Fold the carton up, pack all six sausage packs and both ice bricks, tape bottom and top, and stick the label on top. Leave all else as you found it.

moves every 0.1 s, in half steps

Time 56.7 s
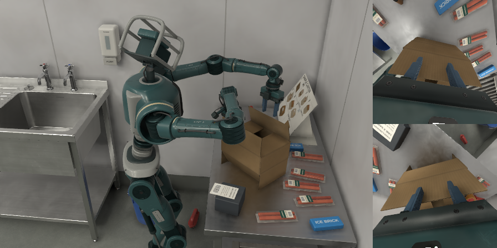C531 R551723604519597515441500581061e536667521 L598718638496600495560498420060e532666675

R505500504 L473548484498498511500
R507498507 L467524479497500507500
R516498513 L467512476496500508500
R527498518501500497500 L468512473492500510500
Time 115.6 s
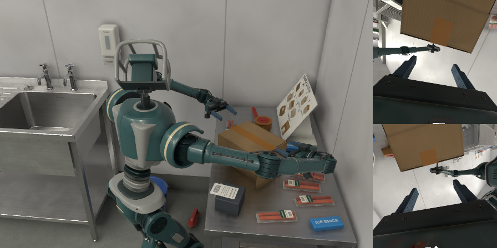C531 R602726577443514581419500442088e567697506 L550726651558514419581500558089e448694693

R500538500e500538500 L501538502e500538500
R500534500e500536500 L500534500e501536502
R500530500e499530498 L500528500e498530501
R500518500e499524496 L500518500e497520502
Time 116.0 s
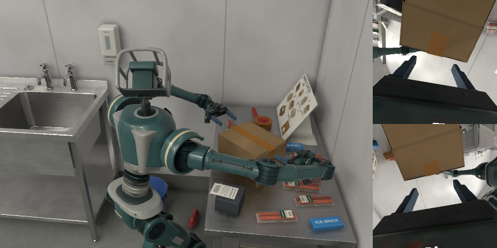C531 R602734577442514581419500442088e567705506 L550734651558514419581500558089e448701693

R500504500
hold
hold
hold
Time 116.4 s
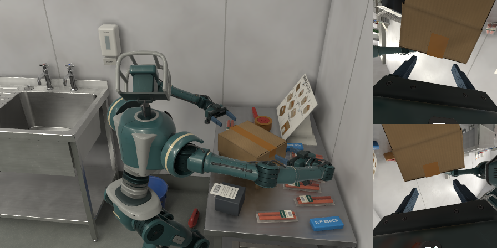C531 R602735577443514581418500442088e567706506 L550735651558514419581500558089e448702693

R498522504 L497518502
R497544509 L492538503
R494568516500498500500 L491562501500498500500
R490584521 L493578497
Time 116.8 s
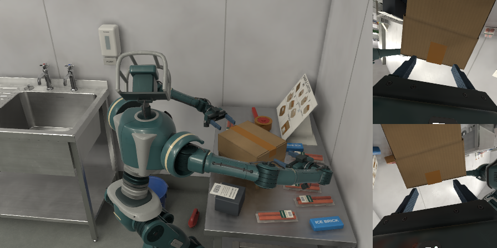C531 R601742579442514581419500442088e568710509 L549741652558514419581500558089e448707693

R483590528500498500500 L503584486500498500500
R477582534 L512574475
R476550535 L519546471
R477516530 L522516471
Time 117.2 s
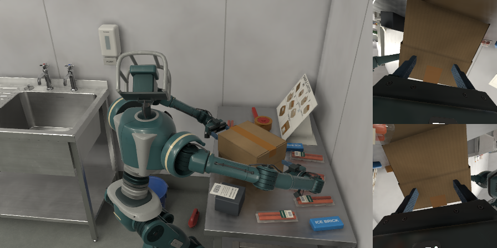C531 R597759585441514580420500441088e568717514 L550757648559514420581500559089e452716691

R481500522 L518500476
R487498516 L512500482
R492500513 L509500489
R496500508 L507500493
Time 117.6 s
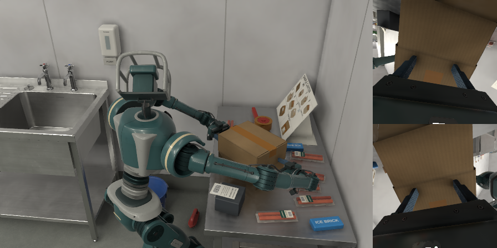C531 R594760590442514580419500441088e568717513 L554758644559514420581500559089e454717689

R496500508
hold
L503500493
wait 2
R493500507 L503500491
R491498508 L505496489
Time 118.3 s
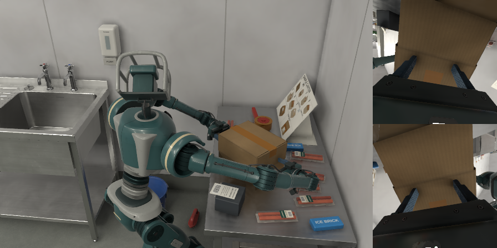C531 R594760590442514580419500441088e568717513 L554758644559514420581500559089e454717689

R491478508 L505476489
R491452508502498499500 L505450489502500499500
R488422508508498490500e496458469 L502422489507500488500
R487406506517498479500e488454457 L502406489514500478500
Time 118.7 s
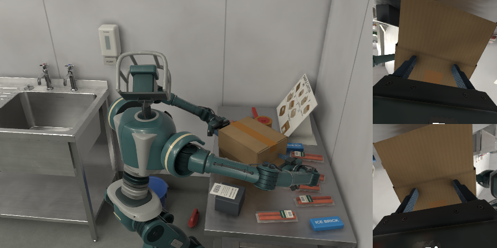C531 R594751590442514580419503441088e568712509 L554749644559514420581497559089e452712691

R486416504527498465500e490468459 L501416487526500463500
R485442503537498454500e487484463 L501438487533500452500e478484510
R484464506540498452500 L499462488534502446500
R487474506542496451500 L502470489534502443500
